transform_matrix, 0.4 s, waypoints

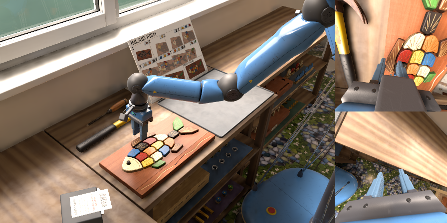R 442 -292 200, 47 -10 -88, 64 -65 42, 42. L 411 663 56, 0 1 -100, -98 -20 0, 32. Base. Camera -441 1143 876, 66 -47 -59, -58 -82 1
right matrix: 0.608 0.637 0.474 0.442 0.755 -0.648 -0.097 -0.292 0.245 0.417 -0.875 0.200; gripper: 0.042
left matrix: 0.197 -0.980 0.002 0.411 -0.980 -0.197 0.010 0.663 -0.010 -0.004 -1.000 0.056; gripper: 0.032
base: 0.000 0.000 0.000

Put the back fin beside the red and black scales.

right matrix: 0.608 0.637 0.474 0.442 0.755 -0.649 -0.097 -0.292 0.246 0.417 -0.875 0.200
left matrix: 0.141 -0.989 0.034 0.394 -0.989 -0.139 0.052 0.625 -0.047 -0.041 -0.998 0.121; gripper: 0.060
